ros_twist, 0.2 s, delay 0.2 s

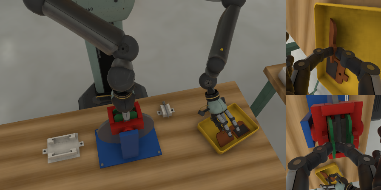R 592 6 308, -12 2 -99, -99 1 12, 0, tips 0 -8 144, 23 78 145, 0 7 146, -23 78 145. L 624 439 60, 66 20 -72, -69 -22 -69, 0, tips 0 11 144, 23 -78 145, 0 -5 145, -23 -78 145. Base. Camera 1056 -46 1078, -55 14 -82, 23 97 1

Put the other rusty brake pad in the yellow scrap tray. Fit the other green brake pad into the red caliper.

right_twist: {linear: {x: 0.000, y: 0.000, z: -0.024}, angular: {x: 0.00, y: 0.00, z: 0.00}}
right_gripper: {position: 0.000}
right_thumb: {thumb_x: 0.000, thumb_y: 0.000, thumb_z: 0.000}
right_index: {index_x: 0.000, index_y: 0.000, index_z: 0.000}
right_middle: {middle_x: 0.000, middle_y: 0.000, middle_z: 0.000}
right_ring: {ring_x: 0.000, ring_y: 0.000, ring_z: 0.000}
left_twist: {linear: {x: -0.013, y: -0.005, z: -0.015}, angular: {x: 0.00, y: 0.00, z: 0.00}}
left_gripper: {position: 0.000}
left_thumb: {thumb_x: 0.000, thumb_y: 0.000, thumb_z: 0.000}
left_index: {index_x: 0.000, index_y: 0.000, index_z: 0.000}
left_middle: {middle_x: 0.000, middle_y: 0.000, middle_z: 0.000}
left_ring: {ring_x: 0.000, ring_y: 0.000, ring_z: 0.000}
cmd_vel: {linear: {x: 0.000, y: 0.000}, angular: {z: 0.00}}
